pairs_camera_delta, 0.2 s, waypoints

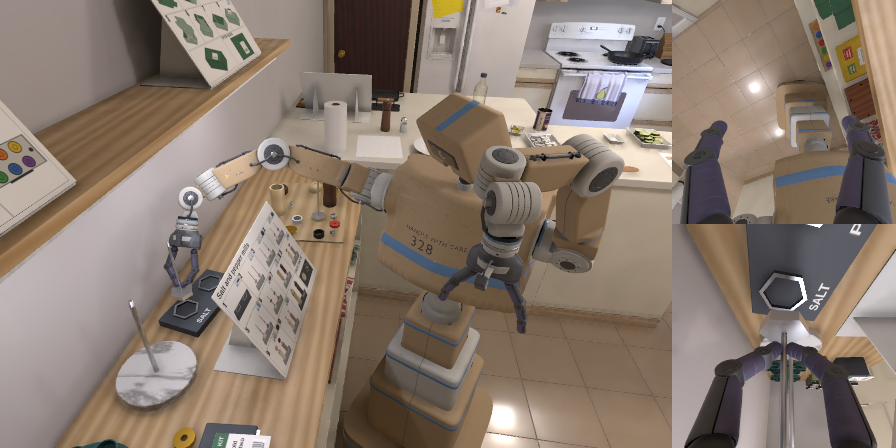R -434 163 1133, -11 99 -2, 98 10 -15, 2, tips 0 -10 146, 0 9 146. L 274 162 764, 0 83 56, -84 -31 45, 126, tips 0 75 146, 0 -74 147. Base. Camera 902, 1 -83 -56

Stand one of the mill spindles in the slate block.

R: position x=+0 y=+24 z=+18 rotation rx=-0.2 ry=+3.1 rz=+2.5 grip=-2 thumb thumb_x=+0 thumb_y=+7 thumb_z=-3 index index_x=+0 index_y=-12 index_z=-5 | L: position x=+0 y=+0 z=+0 | base forward=+0 left=+0 turn_left=+0.0
